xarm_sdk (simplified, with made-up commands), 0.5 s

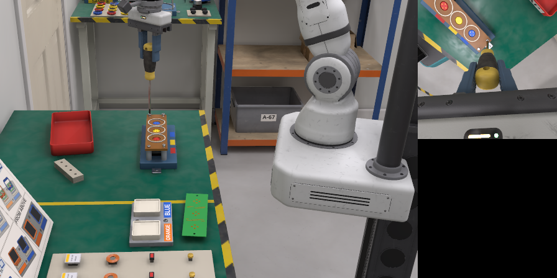R 534 -101 234, 1 0 -100, 92 -40 1, 31. Base. Camera 135 1241 691, 15 -88 -45, -98 -19 4
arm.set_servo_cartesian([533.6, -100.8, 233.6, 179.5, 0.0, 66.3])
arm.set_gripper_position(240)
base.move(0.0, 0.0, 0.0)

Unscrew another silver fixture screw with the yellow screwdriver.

arm.set_servo_cartesian([534.0, -101.2, 227.7, 179.5, -0.1, 82.1])
arm.set_gripper_position(0)
